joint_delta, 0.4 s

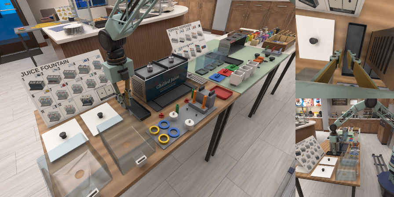R joints 14 52 77 0 51 11, 938 -224 54, 0 0 -100, -43 -91 0, 20. Torso joints 23. Base. Camera 518 269 558, 39 -69 -61, -89 -45 -6

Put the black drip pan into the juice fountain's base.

R500513504500483505500
